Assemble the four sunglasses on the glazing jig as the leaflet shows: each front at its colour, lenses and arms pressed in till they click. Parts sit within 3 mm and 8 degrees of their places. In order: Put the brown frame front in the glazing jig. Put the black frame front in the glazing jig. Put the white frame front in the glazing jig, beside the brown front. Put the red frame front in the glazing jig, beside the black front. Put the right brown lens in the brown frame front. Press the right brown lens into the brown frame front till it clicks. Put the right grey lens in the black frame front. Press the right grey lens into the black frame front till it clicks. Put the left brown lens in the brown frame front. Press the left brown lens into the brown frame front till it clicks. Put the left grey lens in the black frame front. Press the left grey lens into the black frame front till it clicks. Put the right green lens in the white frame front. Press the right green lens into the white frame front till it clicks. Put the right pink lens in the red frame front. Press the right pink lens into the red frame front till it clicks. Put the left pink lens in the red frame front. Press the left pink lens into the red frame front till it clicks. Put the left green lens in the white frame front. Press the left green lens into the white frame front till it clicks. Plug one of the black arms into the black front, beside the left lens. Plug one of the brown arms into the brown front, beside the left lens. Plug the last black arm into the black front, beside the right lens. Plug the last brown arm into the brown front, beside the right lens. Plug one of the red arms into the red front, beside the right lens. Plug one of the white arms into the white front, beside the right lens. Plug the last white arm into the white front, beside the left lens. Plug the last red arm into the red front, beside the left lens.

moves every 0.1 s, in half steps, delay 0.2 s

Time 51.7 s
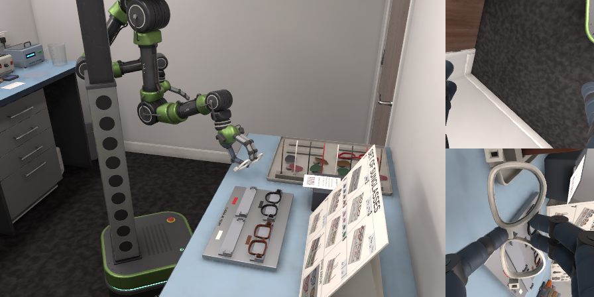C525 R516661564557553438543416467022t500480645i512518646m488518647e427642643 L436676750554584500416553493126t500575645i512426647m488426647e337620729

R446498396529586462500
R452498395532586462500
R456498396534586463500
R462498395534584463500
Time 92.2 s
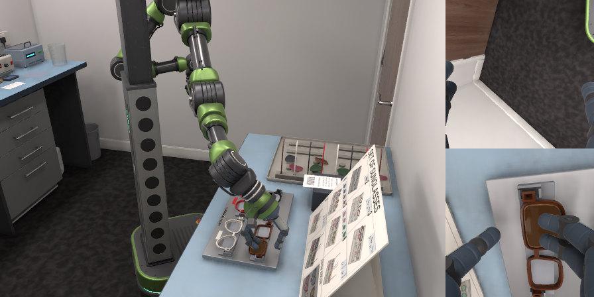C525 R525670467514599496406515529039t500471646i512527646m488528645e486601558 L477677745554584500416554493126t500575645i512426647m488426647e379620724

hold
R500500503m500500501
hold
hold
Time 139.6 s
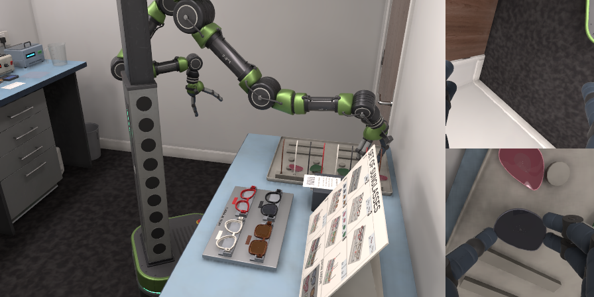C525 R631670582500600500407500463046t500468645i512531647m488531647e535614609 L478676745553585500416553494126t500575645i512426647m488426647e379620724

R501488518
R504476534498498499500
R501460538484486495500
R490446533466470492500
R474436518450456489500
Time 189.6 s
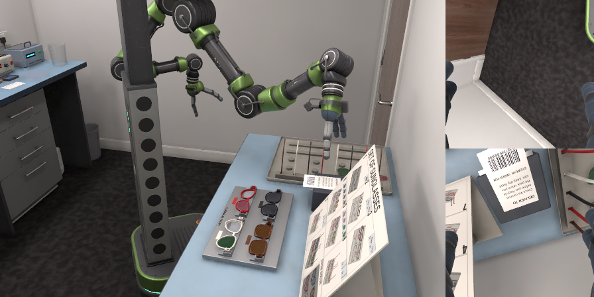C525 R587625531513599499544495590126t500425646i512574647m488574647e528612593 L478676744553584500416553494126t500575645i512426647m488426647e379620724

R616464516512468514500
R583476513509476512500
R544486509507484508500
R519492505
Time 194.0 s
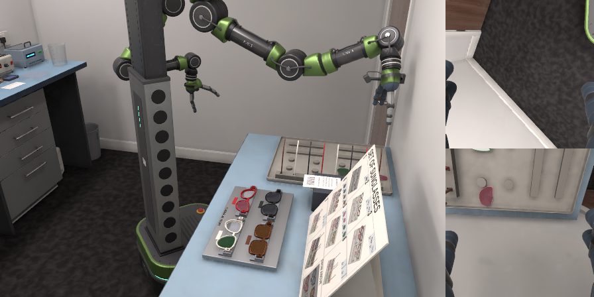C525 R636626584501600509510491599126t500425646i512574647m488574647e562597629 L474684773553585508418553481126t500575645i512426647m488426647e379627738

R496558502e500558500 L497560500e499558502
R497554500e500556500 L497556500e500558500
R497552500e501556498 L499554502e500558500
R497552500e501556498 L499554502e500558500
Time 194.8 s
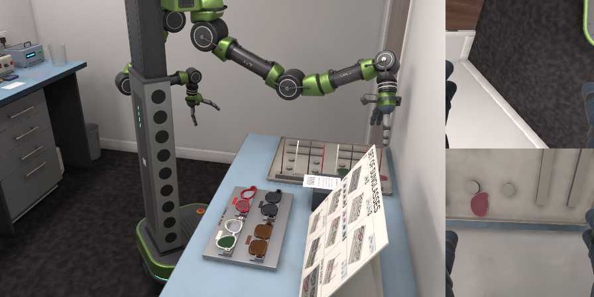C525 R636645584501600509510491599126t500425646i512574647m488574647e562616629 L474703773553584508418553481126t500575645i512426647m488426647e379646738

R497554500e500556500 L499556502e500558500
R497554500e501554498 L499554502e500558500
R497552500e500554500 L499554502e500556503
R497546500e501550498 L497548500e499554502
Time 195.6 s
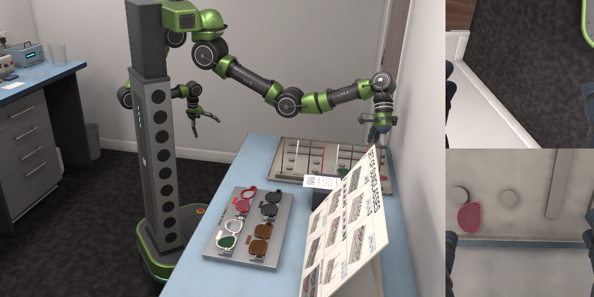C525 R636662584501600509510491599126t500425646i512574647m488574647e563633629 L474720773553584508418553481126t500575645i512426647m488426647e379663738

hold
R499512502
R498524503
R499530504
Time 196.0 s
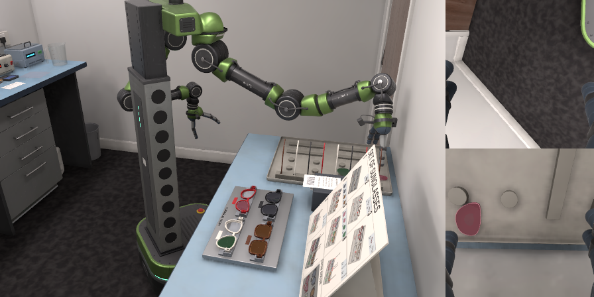C525 R636662584501600509510491599126t500425646i512574647m488574647e563633629 L474720773553585508418553481126t500575645i512426647m488426647e379663738

R498528503
R499520502
hold
hold
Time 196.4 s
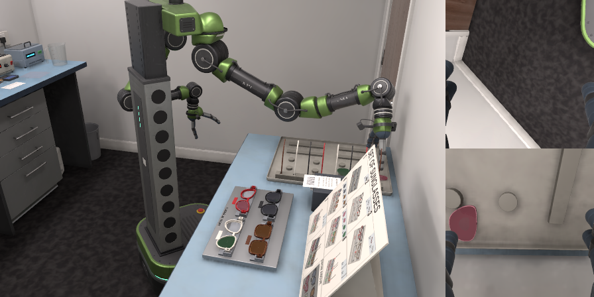C525 R636667584501600509510491599126t500425646i512574647m488574647e562635630 L474720773553585508417553481126t500575645i512426647m488426647e379663738

hold
hold
R498508503
R499518504
R501526506500502497500
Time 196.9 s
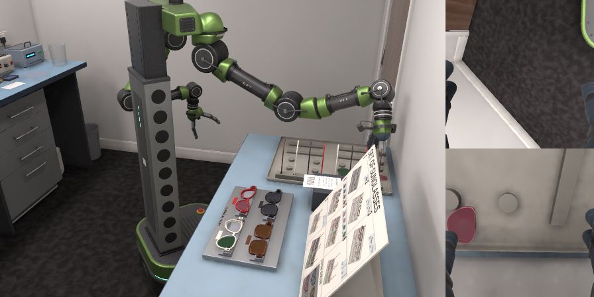C525 R636668584501600509510491599126t500425646i512574647m488574647e562635630 L474720773553585508418553481126t500575645i512426647m488426647e379663738

R500526503
R499524502
R499520502500500500500
R497514500
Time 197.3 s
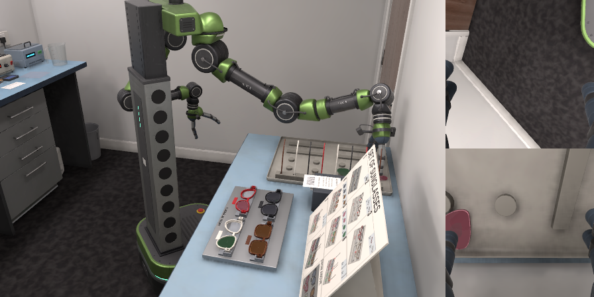C525 R637672584502600509510491599126t500425646i512574647m488574647e561637630 L474720773553585508417553481126t500575645i512426647m488426647e379663738

hold
R496502502
hold
hold
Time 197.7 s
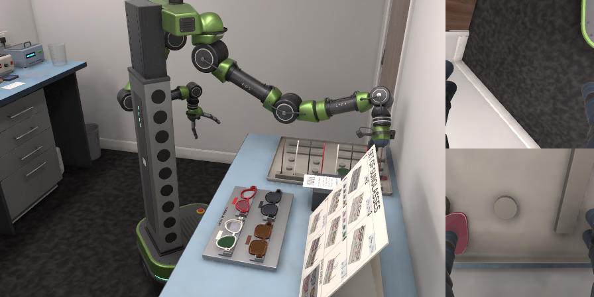C525 R637674584501600508510492599126t500425645i512574647m488574647e561637631 L474720773553585508418553481126t500575645i512426647m488426647e379663738

hold
R497502500t500501500
R499502502
R500502507
R501502516
R501500521
R503500525t500502501
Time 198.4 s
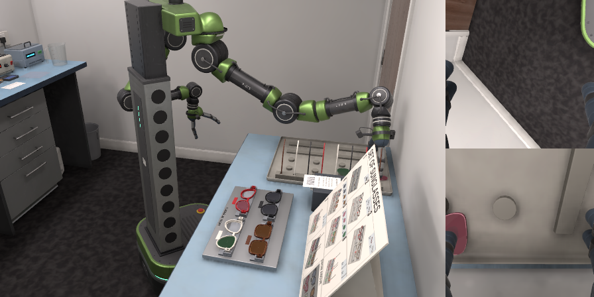C525 R637674585501600508510492599126t500424645i512574647m488574647e561638631 L474720773553585508418553481126t500575645i512426647m488426647e379663738

R502500524t500503502
R503500522
Rt500504502
Rt500505502
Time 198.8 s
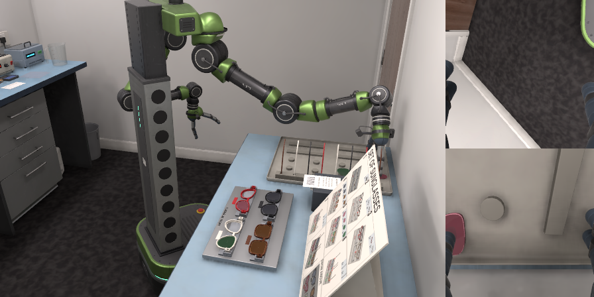C525 R638674588501600508510492599126t500423645i512574647m488574647e561638633 L474720773553585508418553481126t500575645i512426647m488426647e379664738

R499496504
R498490503t500505502
R498482503
R498474503
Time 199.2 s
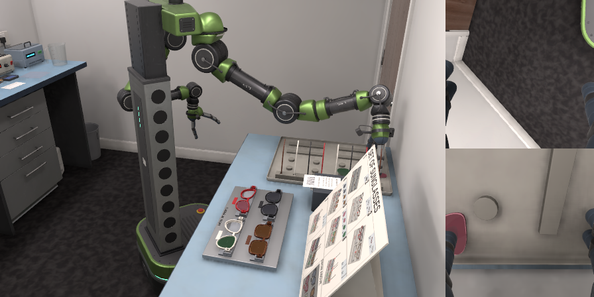C525 R638674589501600508510492599126t500425646i512574647m488574647e561638633 L474720773553585508418553481126t500575645i512426647m488426647e379664738

Rt500501500
R497484500t500498499
Rt500497499
hold
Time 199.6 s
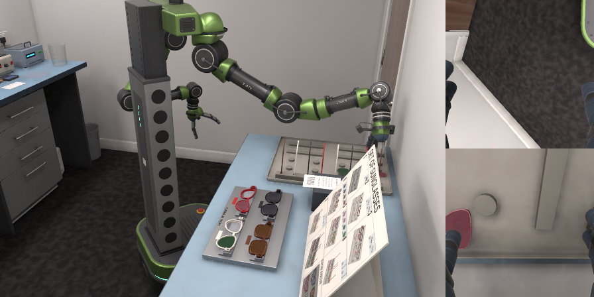C525 R638671590501600509510491599126t500428646i512574647m488574647e562637633 L474720773553585508418553481126t500575645i512426647m488426647e379663738

hold
R497494500t500504500i500496500m500496500
R497492500t500512500i500488500m500488500
R497488500m500488500
R496486502t500510499i500490499m500489499
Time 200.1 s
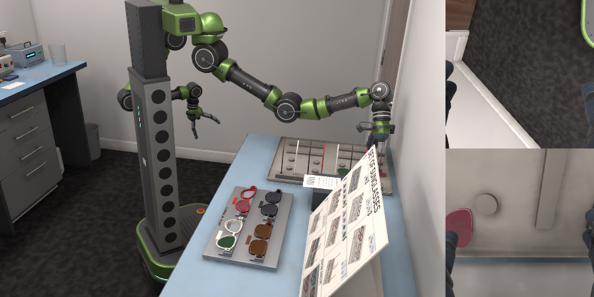C525 R638671589501600509510491599126t500428646i512571647m488571647e562637633 L474720773553585508417553481126t500575645i512426647m488426647e379663738

R496482502t500510499i500490499m500489499
R496482502t500511500i500489500m500489500
R497482500t500512500i500488500m500487500
R498482499498502499500t500512499i500488498m500487496
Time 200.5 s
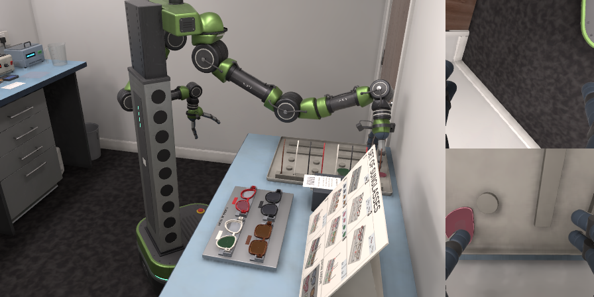C525 R638669589501600509510491599096t500442645i512556646m488555646e562637633 L474720773553585508418553481126t500575645i512426647m488426647e379663738

R498486496497506500500t500512495i500488494m500488492
R499490492497510500500t500512489i500487488m500486485
R497496488497512500500t500513485i500488486m500488488
R496500482494514501500t500511489i500490490m500496493
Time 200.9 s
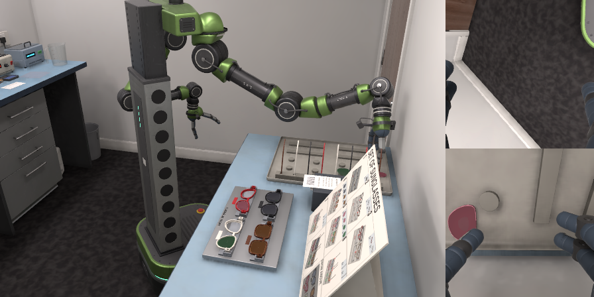C525 R638667589502600508512492599065t500457643i512541643m488539641e563635633 L474720773553585508418553481126t500575645i512426647m488426647e379663738

R495504476494516501500t500504494i500497495m500497497
R497506475494518501500t500503498i500498499
R495508471493520502500
R496510469493522502500m500499500
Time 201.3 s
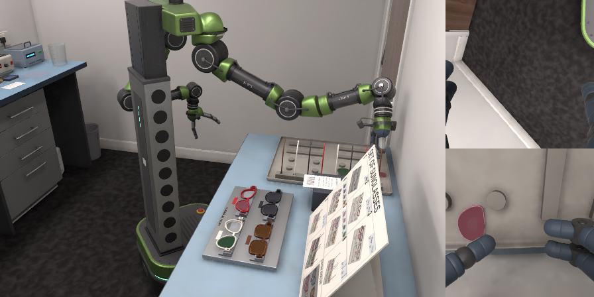C525 R638667586502600505520494598044t500469630i512530631m488530631e563633631 L474720773553585508418553481126t500575645i512426647m488426647e379663738

R496512466493522502500
R494514465493520502500
R493512467494514501500
R490512470
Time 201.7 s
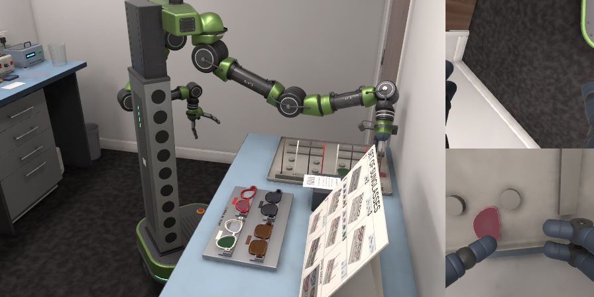C525 R638669581500600502531498595042t500470630i512529631m488529630e565629629 L474720773553585508418553481126t500575645i512426647m488426647e379663738

R489510471
R490508474
R491508478
R493506482
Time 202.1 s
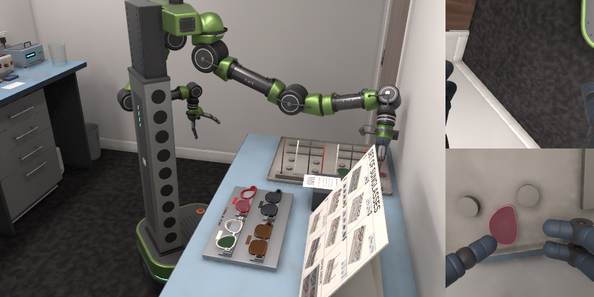C525 R637672575500600500536500593041t500470630i512529631m488529630e565627627 L474720773553585508418553481126t500575645i512426647m488426647e379663738

R494504485
R494502488500502500500
R495502491
R495500494
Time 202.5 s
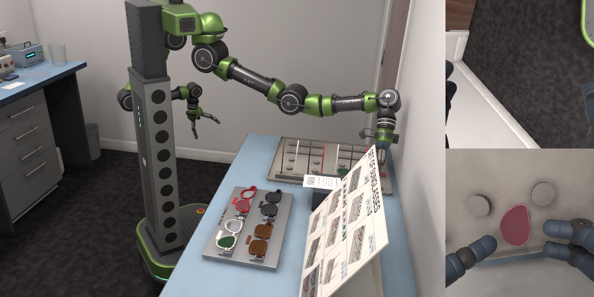C525 R636673572500600500536500593041t500470630i512529631m488529630e564626626 L474720773553585508417553481126t500575645i512426647m488426647e379663738

R495500496
hold
hold
hold
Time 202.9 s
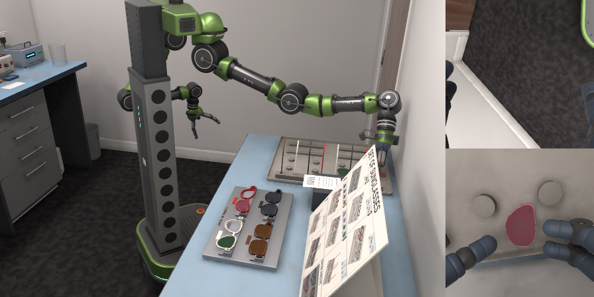C525 R635674571500600500537500593041t500470630i512529631m488529630e564625625 L474720773553585508418553481126t500575645i512426647m488426647e379663738

R496504502
R496514502
R496522502
R496526502
R496524502
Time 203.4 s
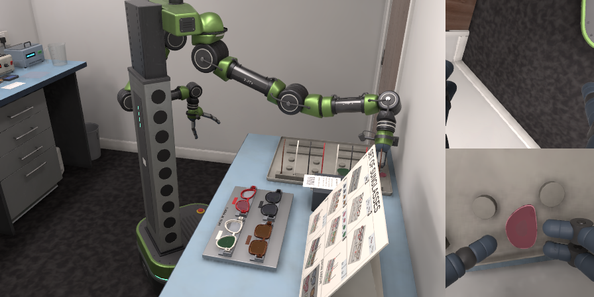C525 R635676571500600500537500593041t500470630i512529631m488529630e564626625 L474720773553585508418553481126t500575645i512426647m488426647e379663738

R496520502
hold
hold
hold
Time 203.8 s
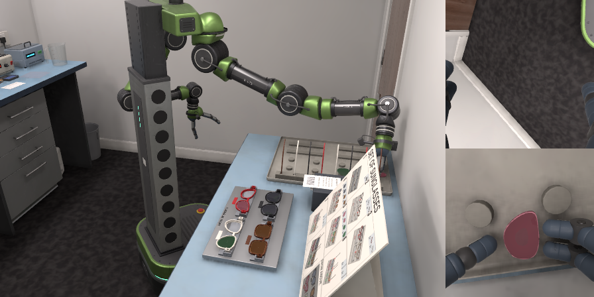C525 R635679571500600500537500593041t500470630i512529631m488529630e564627625 L474720773553585508418553481126t500575645i512426647m488426647e379663738

hold
R499498502
hold
R499500502
R497500500
hold
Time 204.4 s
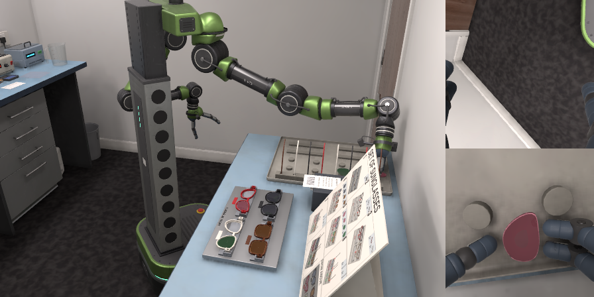C525 R635680571500600500537500593041t500470630i512529631m488529630e564627625 L474720773553585508418553481126t500575645i512426647m488426647e379663738

hold
hold
R497500500
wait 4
Rt500499501
hold
hold
hold
Rt500505500i500495500m500495500
hold
Rt500505500i500495500m500495500
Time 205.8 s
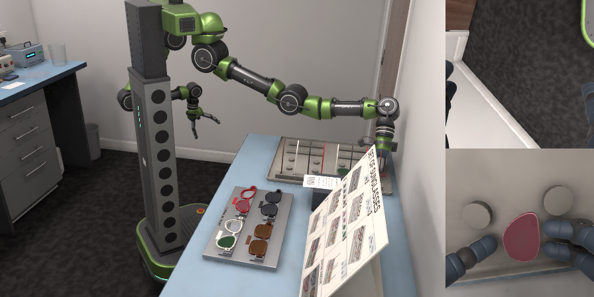C525 R635680571500600500537500593041t500471629i512529631m488529630e564626625 L474720773553585508418553481126t500575645i512426647m488426647e379663738

Rt500505500i500495500m500495500
Rt500505500i500495500m500495500
Rt500505500i500495500m500495500
Rt500501500i500499500m500499500
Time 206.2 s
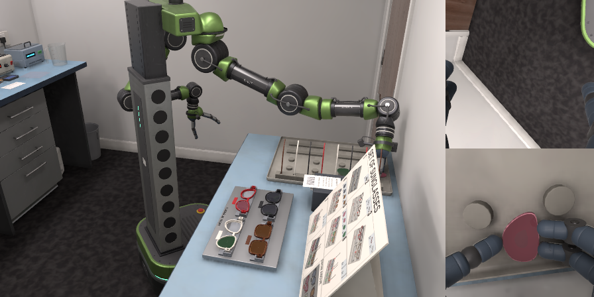C525 R635680571500600500537500593029t500477629i512523631m488522630e564626625 L474720773553585508418553481126t500575645i512426647m488426647e379664738

Rt500501499i500499499m500499499
Rt500502499i500498499m500499499
Rt500503499i500497499m500497499
hold
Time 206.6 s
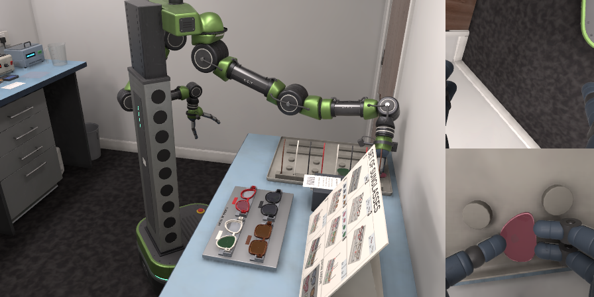C525 R635680571500600500537500593025t500479629i512520631m488521630e564626625 L474720773553585508418553481126t500575645i512426647m488426647e379663738

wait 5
R497490500
R496484502
R497476500
R496472502
R497470500
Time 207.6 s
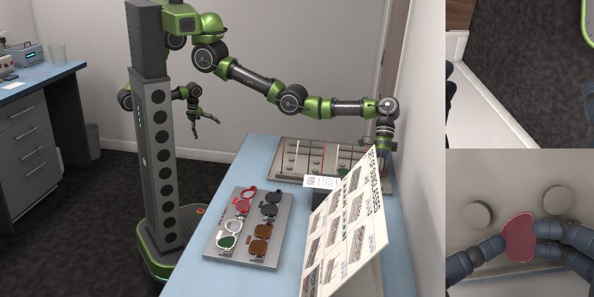C525 R635679571500600500537500593024t500479629i512520631m488520630e564627625 L474720773553585508417553481126t500575645i512426647m488426647e379664738

R496474502
R497480500
hold
hold
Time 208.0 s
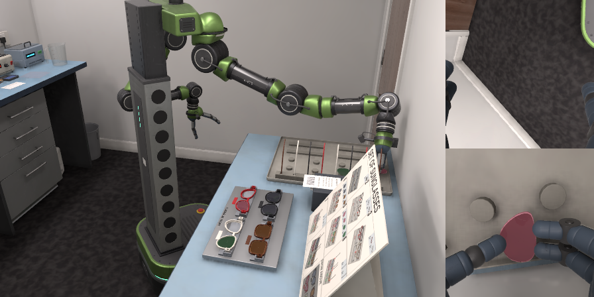C525 R635675571500600500537500593024t500479629i512520631m488520630e564626625 L474720773553585508418553481126t500575645i512426647m488426647e379663738

hold
hold
R500492513
R503488522
R506482535
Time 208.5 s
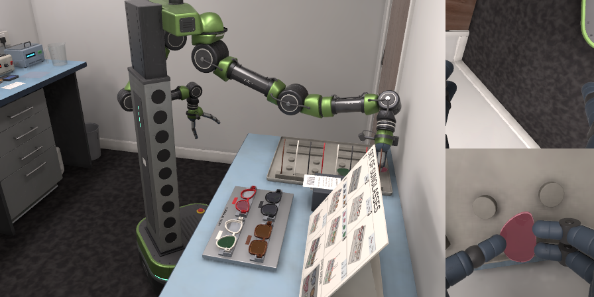C525 R635674571500600500537500593024t500479629i512520631m488520630e564626625 L474720773553585508418553481126t500575645i512426647m488426647e379663738

R505480539
R489476537
R470476532
R459480521
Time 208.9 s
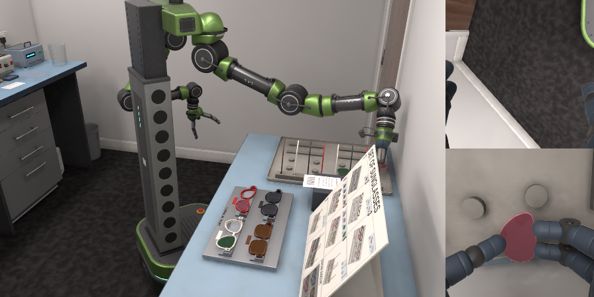C525 R636672576500600500537500593024t500479629i512520631m488520630e564628628 L474720773553585508417553481126t500575645i512426647m488426647e379663738

R459484514
R470490507
R482494504500500500500
hold
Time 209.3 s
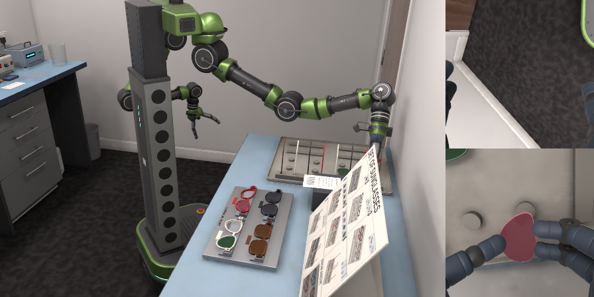C525 R631669580501600500537500593024t500479629i512520631m488520630e561637630 L474720773553585508418553481126t500575645i512426647m488426647e379663738

hold
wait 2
R497494500
R497490500e500492500 L497492500e500492500
R497482500e500482500 L497484500e500484500
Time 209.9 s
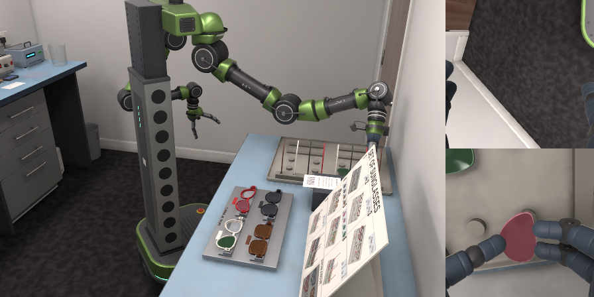C525 R630669580500600500537500593024t500479629i512520631m488520630e560638630 L474720773553585508418553481126t500575645i512426647m488426647e379663738

R497470500e500472500 L499472502e500472500
R497460500t500504498e500462500 L499464502e500464500
R497450500e500454500 L499454502e500454503
R499442502e500446500 L497444500e499448502
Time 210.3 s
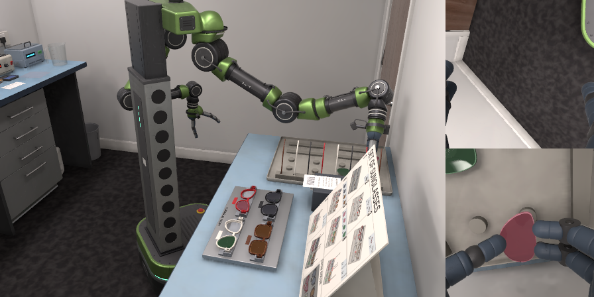C525 R630666580500600500537500593024t500479629i512520631m488520630e560634630 L474718773553585508418553481126t500575645i512426647m488426647e379660738

R499432502e503440500 L497434500e499444502
R499432502e503440500 L497434500e499444502
R497434500e501442498 L497438500e500446500
R496442502e500446500 L497446500e500446500
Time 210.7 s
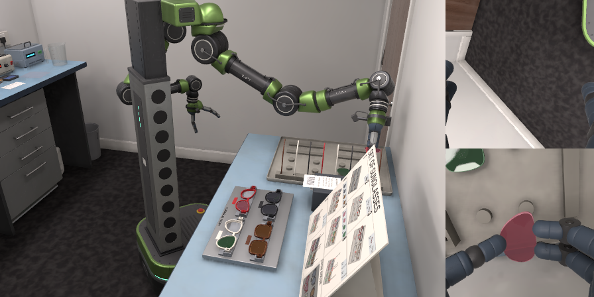C525 R630657580500600500537500593024t500479629i512520631m488521630e561625630 L474708773553584508418553481126t500575645i512426647m488426647e379651738

R496444502e500446500 L499446502e500446500
R497444500e500444500 L499446502e500444503
R497442500e500442500 L499442502e500444503
R497440500e500442500 L497442500e499442502
